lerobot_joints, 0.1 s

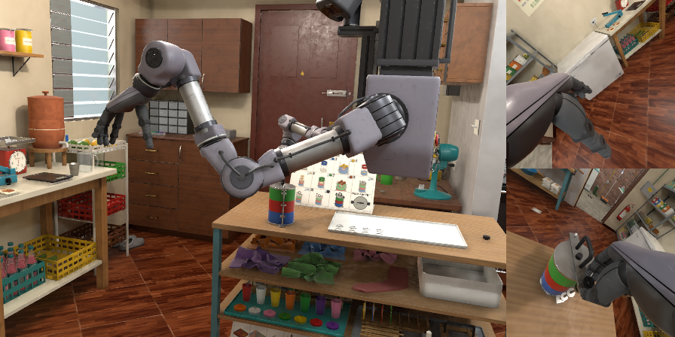R joints 57 41 37 58 -109 -99, 523 -560 970, 0 0 -100, 23 97 0, 21, tips 15 28 124, 22 64 126, 5 64 125, -11 40 66, -27 37 60. L joints 57 26 95 27 -115 3, 593 425 1214, 0 0 -100, -100 0 0, 96, tips 15 12 123, 26 -105 124, 5 -106 125, -16 -106 122, -40 -102 103. Torso joints 789. Base. Camera -90 1323 1357, 36 -91 -18, -93 -38 4
{"right_j1.pos": 57.5, "right_j2.pos": 40.5, "right_j3.pos": 36.7, "right_j4.pos": 58.0, "right_j5.pos": -109.2, "right_j6.pos": -98.7, "right_grip.pos": 22, "right_thumb_x.pos": 14.7, "right_thumb_y.pos": 27.7, "right_thumb_z.pos": 124.3, "right_index_x.pos": 21.9, "right_index_y.pos": 63.6, "right_index_z.pos": 125.5, "right_middle_x.pos": 5.0, "right_middle_y.pos": 63.9, "right_middle_z.pos": 125.5, "right_ring_x.pos": -11.3, "right_ring_y.pos": 39.7, "right_ring_z.pos": 65.9, "right_little_x.pos": -27.0, "right_little_y.pos": 37.4, "right_little_z.pos": 59.7, "left_j1.pos": 56.9, "left_j2.pos": 26.4, "left_j3.pos": 95.2, "left_j4.pos": 27.4, "left_j5.pos": -114.6, "left_j6.pos": 2.6, "left_grip.pos": 100, "left_thumb_x.pos": 15.0, "left_thumb_y.pos": 12.0, "left_thumb_z.pos": 123.1, "left_index_x.pos": 25.9, "left_index_y.pos": -105.4, "left_index_z.pos": 124.4, "left_middle_x.pos": 5.0, "left_middle_y.pos": -106.2, "left_middle_z.pos": 125.3, "left_ring_x.pos": -16.1, "left_ring_y.pos": -106.3, "left_ring_z.pos": 121.7, "left_little_x.pos": -39.7, "left_little_y.pos": -102.0, "left_little_z.pos": 103.2, "t1.pos": 788.7, "forward.pos": 0.0, "left.pos": 0.0, "turn_left.pos": 0.0}

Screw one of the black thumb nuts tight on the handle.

{"right_j1.pos": 45.4, "right_j2.pos": 44.8, "right_j3.pos": 53.8, "right_j4.pos": 69.2, "right_j5.pos": -103.0, "right_j6.pos": -80.2, "right_grip.pos": 3, "right_thumb_x.pos": 17.7, "right_thumb_y.pos": 53.7, "right_thumb_z.pos": 114.3, "right_index_x.pos": 20.9, "right_index_y.pos": 52.6, "right_index_z.pos": 120.5, "right_middle_x.pos": 5.0, "right_middle_y.pos": 50.9, "right_middle_z.pos": 119.5, "right_ring_x.pos": -11.3, "right_ring_y.pos": 39.7, "right_ring_z.pos": 62.8, "right_little_x.pos": -27.0, "right_little_y.pos": 37.4, "right_little_z.pos": 57.7, "left_j1.pos": 57.0, "left_j2.pos": 26.4, "left_j3.pos": 95.2, "left_j4.pos": 27.4, "left_j5.pos": -114.6, "left_j6.pos": 2.6, "left_grip.pos": 100, "left_thumb_x.pos": 15.0, "left_thumb_y.pos": 12.0, "left_thumb_z.pos": 123.1, "left_index_x.pos": 25.9, "left_index_y.pos": -105.4, "left_index_z.pos": 124.4, "left_middle_x.pos": 5.0, "left_middle_y.pos": -106.2, "left_middle_z.pos": 125.3, "left_ring_x.pos": -16.1, "left_ring_y.pos": -106.3, "left_ring_z.pos": 121.7, "left_little_x.pos": -39.7, "left_little_y.pos": -102.0, "left_little_z.pos": 103.2, "t1.pos": 788.7, "forward.pos": 0.1, "left.pos": 0.0, "turn_left.pos": 0.0}
